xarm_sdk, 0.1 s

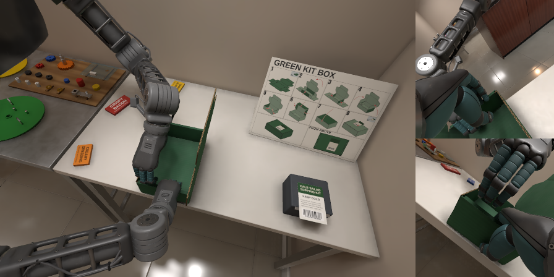R 478 -100 822, -1 22 -97, -11 97 22, 4, tips 15 43 121, 22 62 125, 4 62 124, -12 62 121. L 416 -65 908, 1 4 -100, 7 100 4, 24, tips 15 -28 124, 21 -66 125, 4 -67 125, -12 -67 122. Base. Camera 617 -319 1455, -10 60 -79, 97 24 7
right.set_servo_cartesian([477.9, -100.3, 821.9, 167.0, 0.6, -173.8])
right.set_gripper_position(33)
right.move_thumb(15.2, 43.2, 121.1)
right.move_index(21.7, 62.1, 124.7)
right.move_middle(4.4, 61.7, 124.0)
right.move_ring(-12.1, 61.6, 120.7)
left.set_servo_cartesian([416.1, -65.1, 907.7, 177.6, 0.5, 176.2])
left.set_gripper_position(211)
left.move_thumb(15.2, -27.6, 124.4)
left.move_index(20.5, -66.4, 125.5)
left.move_middle(3.9, -66.6, 125.1)
left.move_ring(-12.2, -67.0, 121.6)
base.move(0.0, 0.0, 0.0)

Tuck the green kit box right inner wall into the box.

right.set_servo_cartesian([478.7, -99.6, 822.9, 166.8, 0.7, -173.8])
right.set_gripper_position(0)
right.move_thumb(18.2, 61.3, 112.9)
right.move_index(20.6, 48.1, 119.7)
right.move_middle(4.7, 56.0, 121.9)
right.move_ring(-11.9, 59.8, 119.6)
left.set_servo_cartesian([416.2, -65.1, 907.7, 177.6, 0.5, 176.2])
left.move_thumb(15.0, -27.3, 124.4)
left.move_middle(3.9, -67.2, 125.2)
left.move_ring(-12.3, -67.0, 121.6)
base.move(-0.1, 0.0, 0.0)
